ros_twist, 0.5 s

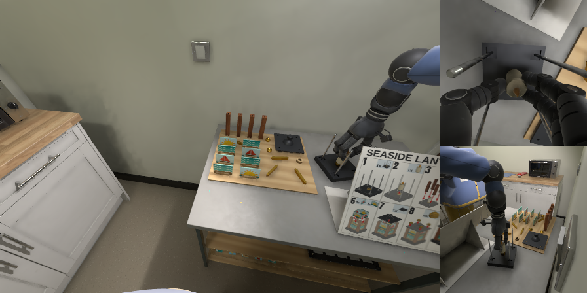R 787 -322 98, -3 5 -100, -44 89 6, 22, tips 0 -22 176, 15 22 177, -15 23 178. Base. Camera 135 20 611, 70 24 -68, 32 -95 -1

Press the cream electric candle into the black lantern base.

twist: {linear: {x: -0.001, y: 0.000, z: 0.005}, angular: {x: 0.00, y: 0.00, z: 0.00}}
gripper: {position: 0.007}
thumb: {thumb_x: 0.000, thumb_y: 0.000, thumb_z: 0.000}
index: {index_x: 0.000, index_y: 0.000, index_z: 0.000}
middle: {middle_x: 0.000, middle_y: 0.000, middle_z: 0.000}
cmd_vel: {linear: {x: 0.000, y: 0.000}, angular: {z: 0.000}}
